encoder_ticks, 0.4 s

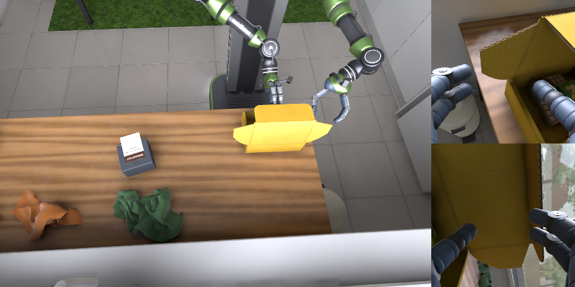R joints -53 -14 85 -59 -47 88, 465 -11 171, 100 -1 8, -8 -7 99, 57, tips 0 -38 145, 12 36 146, -12 36 146. L joints 16 -10 94 68 -85 16, 522 161 185, 78 -38 -50, -44 -90 0, 67, tips 0 43 145, 12 -42 146, -12 -42 147. Torso joints 761. Base. Camera 987 -281 1040, -40 3 -92, 6 100 1
1446,1889,3016,1375,1513,3051,57,0,-38,145,12,36,146,-12,36,146,2236,1937,3121,2818,1082,2235,67,0,43,145,12,-42,146,-12,-42,147,761,0,0,2048

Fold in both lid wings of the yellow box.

1647,1798,3186,1873,1670,2699,57,0,-38,146,12,36,146,-12,36,146,2236,1937,3121,2818,1082,2235,68,0,43,145,12,-42,146,-12,-42,147,761,0,0,2048
